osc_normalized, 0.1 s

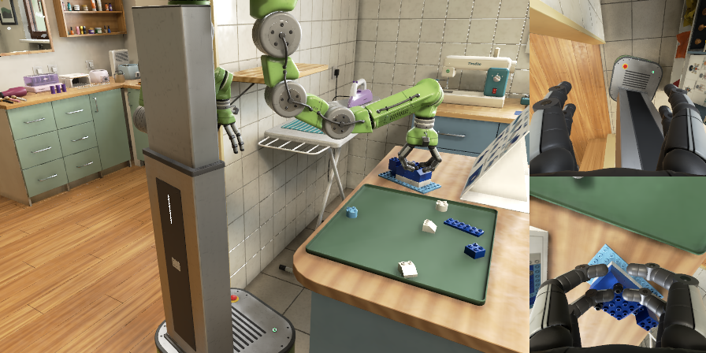R 495 -441 67, 0 0 -100, -57 82 0, 22, tips 18 -19 131, 18 19 131, -18 14 127, -18 -13 126. L 193 200 78, 0 0 -100, 18 -98 0, 126, tips 18 74 147, 18 -74 147, -18 -74 147, -18 74 147. Base. Camera -705 -986 549, 63 68 -38, 73 -69 -1

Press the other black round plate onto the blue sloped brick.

[0.000, 0.000, 0.000, 0.000, 0.000, 0.000, 0.64, 0.000, 0.000, 0.000, 0.000, 0.000, 0.000, 0.000, 0.016, 0.011, 0.000, -0.014, 0.011, 0.000, 0.000, 0.000, 0.000, 0.000, 0.000, -1.00, 0.000, 0.000, 0.000, 0.000, 0.000, 0.000, 0.000, 0.000, 0.000, 0.000, 0.000, 0.000, 0.000, 0.000, 0.000]
